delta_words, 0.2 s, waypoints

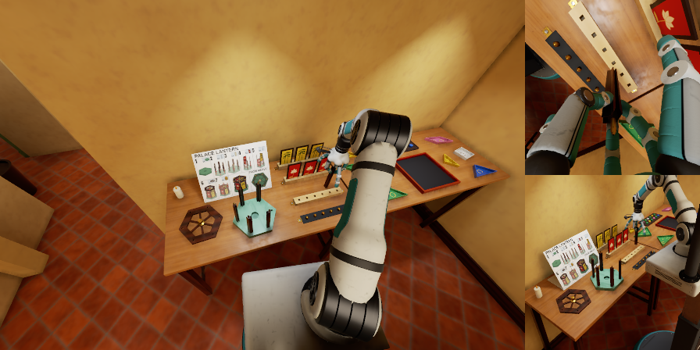R 363 754 663, 1 100 0, 96 -1 29, 8, tips 0 -11 146, 89 -29 145, 7 10 146, -7 10 146, -89 -29 145. Base. Camera 1816, 0 76 64, 100 0 0

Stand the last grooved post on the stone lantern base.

R left 50 up 5 near 18 tipaway 0 close 8t500521485i499500500m488484487r513482486l500500500 B500500500
